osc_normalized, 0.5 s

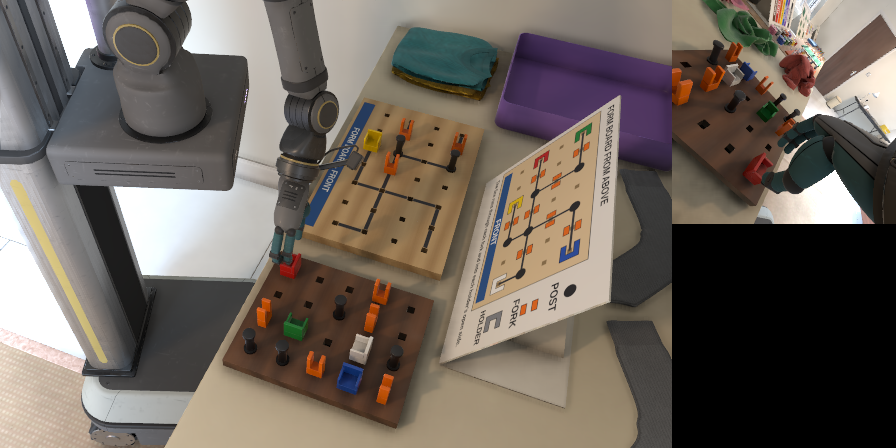R 277 -184 847, 0 -1 -100, -33 -94 1, 39, tips 13 14 104, 18 65 105, 4 65 105. Base. Camera 304 -762 1573, 4 65 -76, 100 0 6

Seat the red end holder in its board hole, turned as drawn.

[-0.002, -0.004, -0.209, 0.007, -0.010, 0.000, 0.27, -0.002, 0.032, 0.000, 0.000, -0.026, 0.000, 0.000, -0.032, 0.000, 0.000, 0.000, 0.000]
